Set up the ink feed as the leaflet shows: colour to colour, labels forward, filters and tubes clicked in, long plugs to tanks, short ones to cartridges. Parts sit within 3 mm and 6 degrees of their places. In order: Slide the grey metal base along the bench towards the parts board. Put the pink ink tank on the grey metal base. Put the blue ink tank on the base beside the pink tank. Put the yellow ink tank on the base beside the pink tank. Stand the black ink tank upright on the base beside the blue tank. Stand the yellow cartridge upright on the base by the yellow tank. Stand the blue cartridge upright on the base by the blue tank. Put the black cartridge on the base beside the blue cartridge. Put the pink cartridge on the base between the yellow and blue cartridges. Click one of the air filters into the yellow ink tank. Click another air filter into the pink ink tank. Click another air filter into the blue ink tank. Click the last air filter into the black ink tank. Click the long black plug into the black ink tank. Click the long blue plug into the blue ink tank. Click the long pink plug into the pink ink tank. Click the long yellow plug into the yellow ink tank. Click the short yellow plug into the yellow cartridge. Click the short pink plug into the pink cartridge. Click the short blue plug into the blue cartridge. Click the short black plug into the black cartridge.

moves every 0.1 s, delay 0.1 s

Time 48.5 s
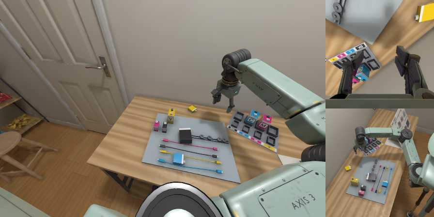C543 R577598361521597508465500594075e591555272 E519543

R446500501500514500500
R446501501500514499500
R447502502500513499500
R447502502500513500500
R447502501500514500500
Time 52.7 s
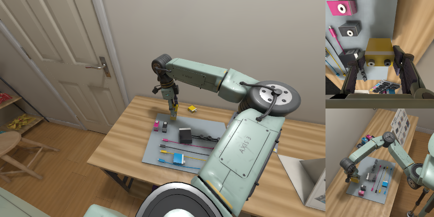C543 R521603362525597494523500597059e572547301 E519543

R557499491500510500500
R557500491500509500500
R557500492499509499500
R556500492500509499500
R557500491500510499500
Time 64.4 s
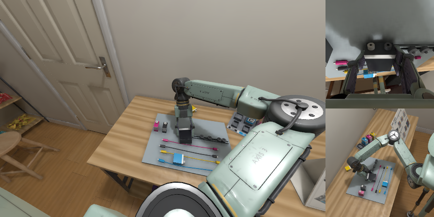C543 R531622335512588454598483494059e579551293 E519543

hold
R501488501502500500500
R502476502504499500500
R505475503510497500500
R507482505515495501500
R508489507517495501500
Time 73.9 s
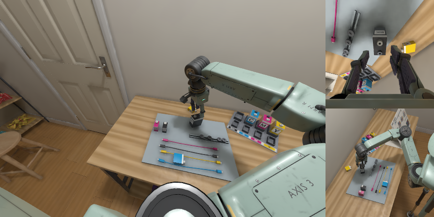C543 R549602354526596509469500595051e586545274 E519543

R500520500
R499524500
R500521500
R500516500
R500509500
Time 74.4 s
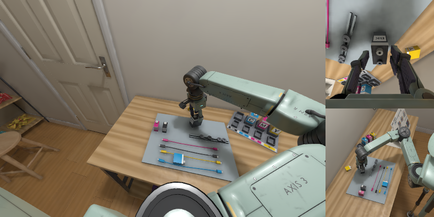C543 R549612354526596509469500595051e587549276 E519543

R500504500
R500502500
hold
R500500500500500500477
hold
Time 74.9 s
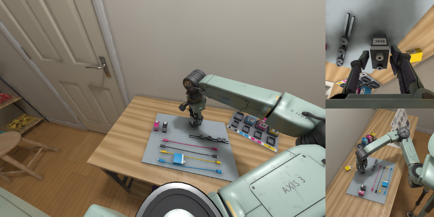C543 R549614354526596509469500595051e587549276 E519543

hold
hold
hold
hold
hold
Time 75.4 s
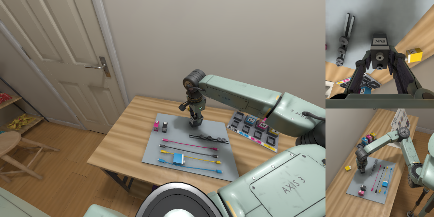C543 R549614354526596509469500595036e587549276 E519543

hold
hold
hold
R502486500
R506474501500499500500
R515471503500497500500
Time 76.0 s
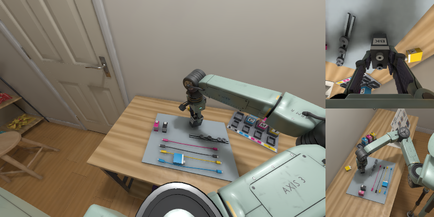C543 R550610354526596509469500595035e587547274 E519543

R525478505500495500500
R538486508500492500500
R548491509500490499500
R553494510500489499500
R552495511500489499500
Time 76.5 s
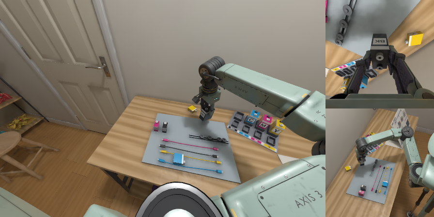C543 R568601357524596512456500590035e590549267 E519543

R554497511500488499500
R555498511501488500500
R554500510501489500500
R553502511501489499500
R552503511500489499500
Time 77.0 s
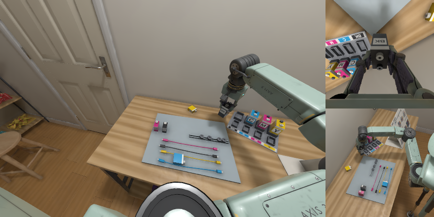C543 R596600363521596517439500579035e592555264 E519543

R552504511500489499500
R547506510501490499500
R539509508501492499500
R528513506501494499500
R517515505500496499500
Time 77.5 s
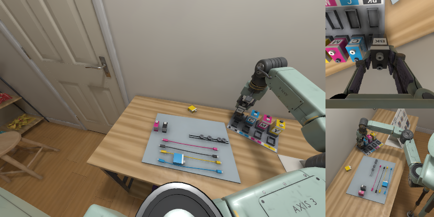C543 R620604367518596520426500567035e593561268 E519543

R507511503
R502504501
hold
hold
hold
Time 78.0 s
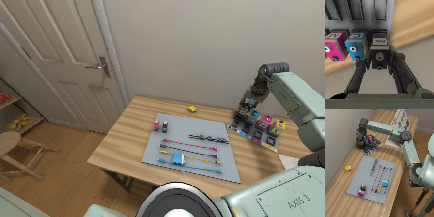C543 R623608368518596521424500565035e593563268 E519543

hold
R499499500
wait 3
R499502500
R499504500
R500507500
R500509500
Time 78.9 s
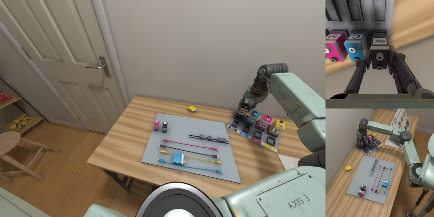C543 R623609368518596521424500565035e594563268 E519543

R500510500
R500510500
R500507500
R500505500
R500502500
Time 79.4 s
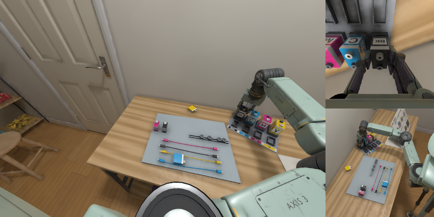C543 R623614368518596521424500565035e594565268 E519543

hold
hold
R500501500500500500510
R500501500500500500509
hold
hold
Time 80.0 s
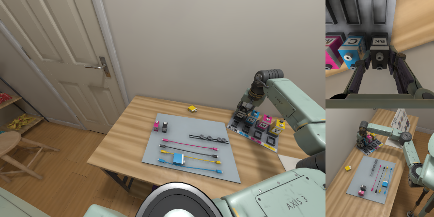C543 R623614368518596521424500565044e594566268 E519543

R500496500
R500489500
R500480500
R500475500
R500476500
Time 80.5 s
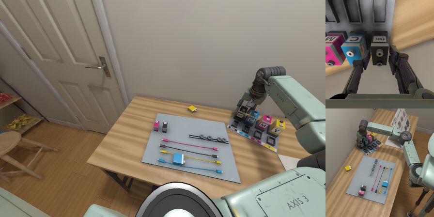C543 R623609368518596521424500565045e593562268 E519543

R500481500
R500488500
hold
R500499500
hold
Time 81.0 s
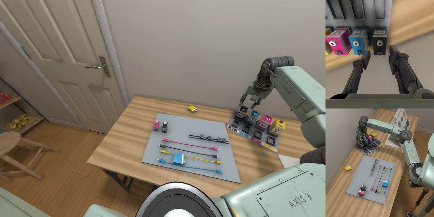C543 R623602368518596521424500565045e593560269 E519543

hold
R491500499500506505512
R482501498501511509500
R477501498501514511500
R477501497500514512500
R477501497500515513500
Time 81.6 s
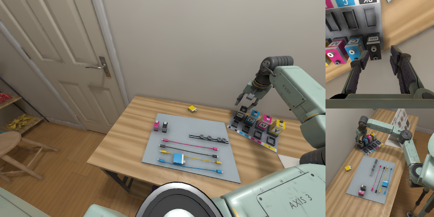C543 R616602368509598519436491576057e593560269 E519543

R476501498500515513500
R476500498500514512500
R477500498501514512500
R478501497501514512500
R477501497500514512500
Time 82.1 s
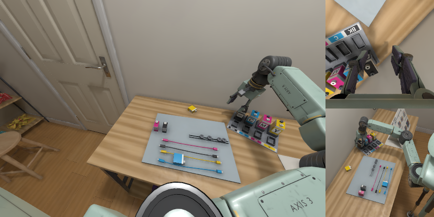C543 R603602366493598520462478590057e594563266 E519543

R477501498500514512500
R477500498501515512500
R477500498501515513500
R477501499500514513500
R478503501500514512500
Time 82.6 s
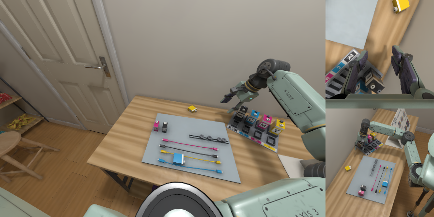C543 R591603365478594525493472596057e595567262 E519543

R478504503500514512500
R479506506501514512500
R479507509501515513500
R480508510501515513500
R480508510501514513500
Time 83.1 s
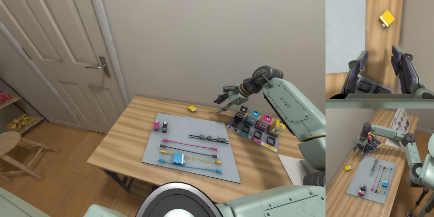C543 R580605368466588534524474593057e597573259 E519543

R481508510501514512500
R480509510500514512500
R481508510500514512500
R481508511501514512500
R481508511501515512500
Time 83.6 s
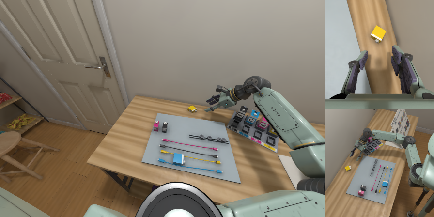C543 R570610374457579544552481583057e597580258 E519543

R480509510501515512500
R480508510501515512500
R481507510501514512500
R482507510501514512500
R483508509501513511500
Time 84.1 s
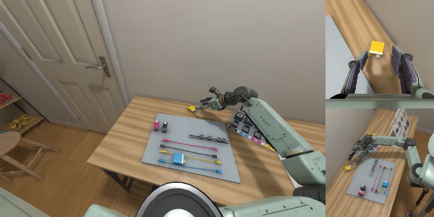C543 R559614379455569557575494566057e597585255 E519543

R489505506500508507500
hold
hold
hold
hold
hold
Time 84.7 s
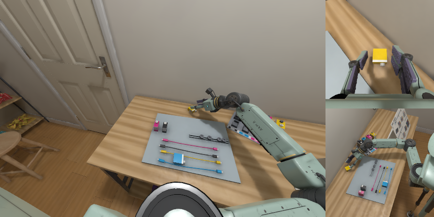C543 R556616381455565561581501559057e597587255 E519543

R501500500
hold
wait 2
R500506500500501499500
R500512500
R500517500500501499500
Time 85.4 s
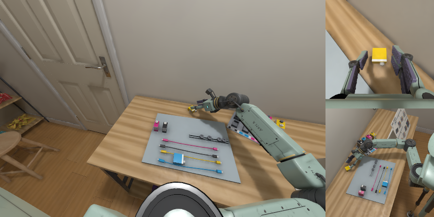C543 R556618381456565562581500558057e597587255 E519543

R500519500
R500515499
R500508500
R500503500
hold
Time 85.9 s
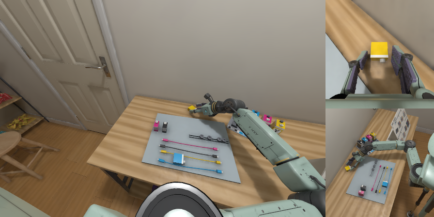C543 R556624381457565562582500558057e597590254 E519543

R500500500500500500476
hold
hold
hold
hold
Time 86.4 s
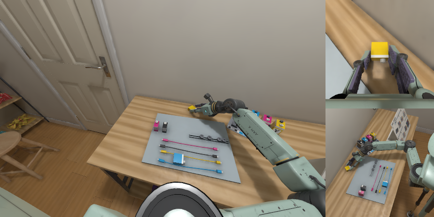C543 R556624381457565562582500558042e597590254 E519543

hold
hold
hold
hold
hold
R499485496497500497500
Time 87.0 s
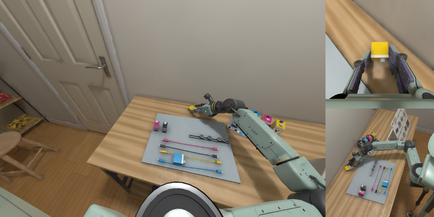C543 R556624381457565562582500558041e597590254 E519543

R499471491493499494500
R502464487491498491500
R508467484489498491500
R519475478488498489500
R529482472486498488500
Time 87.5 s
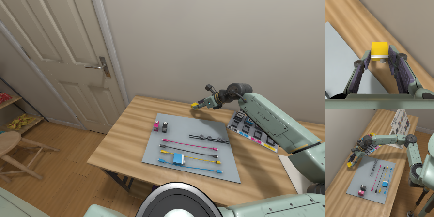C543 R559609374467580549580497560041e597570255 E519543

R536486468485498487500
R539488467485497487500
R539490467485497487500
R539490467485498487500
R540489466484498486500
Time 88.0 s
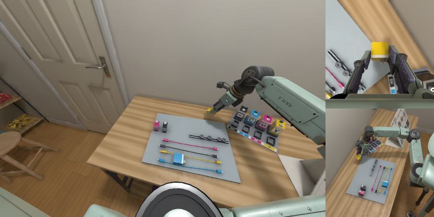C543 R579602357486596525577495564041e594554252 E519543

R539489466484498486500e493479499
R540491468485497487500e497492502
R542493472485497487500e498495504
R546498477484498486500
R547503482484498486500
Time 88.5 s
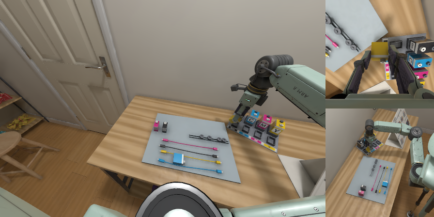C543 R600598342508600499572495569041e591548253 E519543

R550506483485498486500
R550506485485497486500
R551505485485497486500
R550506485485497486500
R548508485486498486500
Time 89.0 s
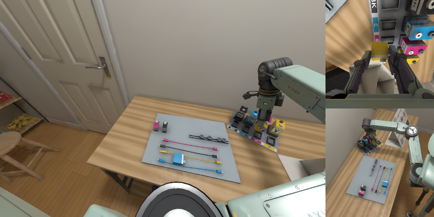C543 R626601333532591473569497573041e589545261 E519543

R544510487487498487500
R532517491488497489500
R519525495491497491500
R509528498494498493500
R503526499496499496500
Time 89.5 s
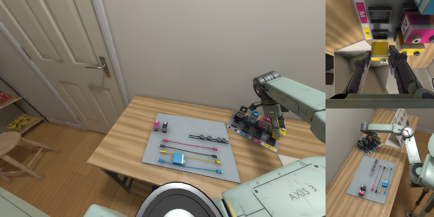C543 R640610329548578459566499575041e590549267 E519543

R500516499
R500506500499500499500
R500501500
hold
hold
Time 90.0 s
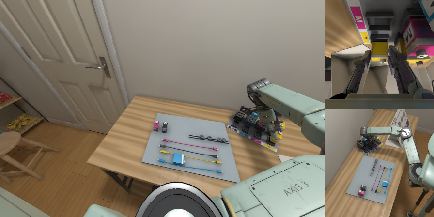C543 R640614329550576458566499576041e590551268 E519543

hold
R500502500
R500504501
R500505501
R500505500
R500505500
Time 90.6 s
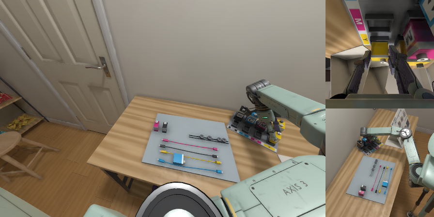C543 R640616329550576457566499575041e590552269 E519543

R500504500
hold
R499501500
hold
R500500500
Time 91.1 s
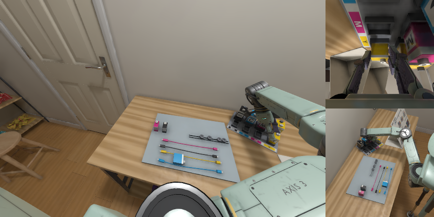C543 R640617329550576458565499576041e590552269 E519543

hold
R500502500
R500504500
R500506500
R500506500
hold
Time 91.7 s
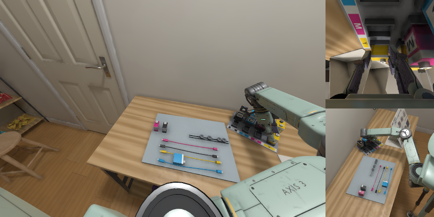C543 R640619329550576458566499575041e591553269 E519543

hold
R500502500501500501510
R500502500501500501509
hold
hold
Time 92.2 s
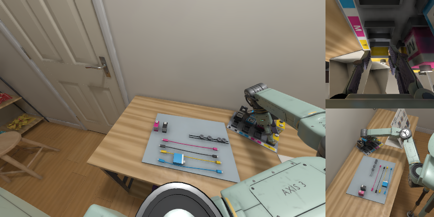C543 R640620329549576458566499576050e591554269 E519543

R500498500
R500493500
R500486500
R500479500
R500476500
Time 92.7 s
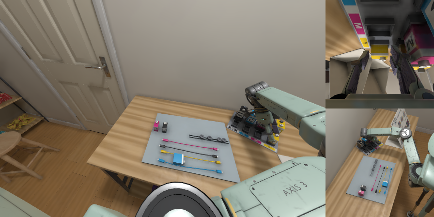C543 R640616329549576458565499576050e590551268 E519543

R500479500
R500486499
R500492500
hold
R500500500
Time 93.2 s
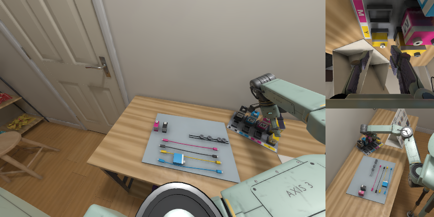C543 R640608329549576458566499576050e589548268 E519543

hold
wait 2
R492489496500500500506
R483477491
R474472487501499503500
R467477487502498506500
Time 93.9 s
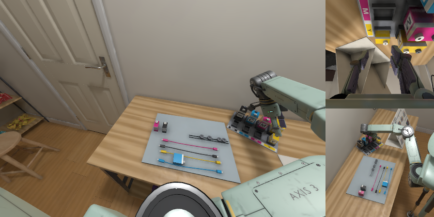C543 R635602327549576459565499576056e588542263 E519543

R460487487505497511500
R454495488507496514500
R451500489507495517500e506507467
R452502490507494517500e508514469
R451503489508494518500
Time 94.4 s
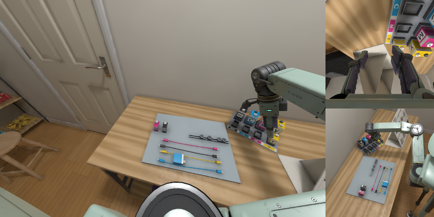C543 R613597321534589471558504581056e589541247 E519543

R451502489508495518500
R450501489508495518500
R450502490507495518500
R451503490507495518500
R451504490508495518500
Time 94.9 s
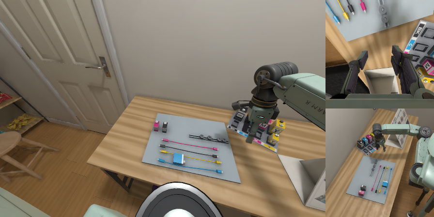C543 R587598315508599486548508587056e590547232 E519543

R451507489508495518500
R450511489508494518500
R450514489508494518500
R451514490508494518500
R450514489508494518500
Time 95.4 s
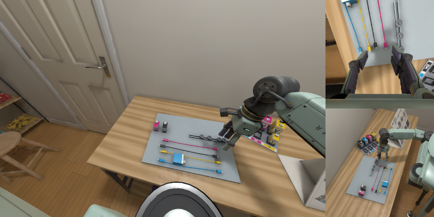C543 R562603309479598500536508593056e592562221 E519543

R450514489508494518500
R451514489507495518500e499538485
R451514490507495518500e498540486
R453513490507494517500e497542487
R459511491507495515500e495540488
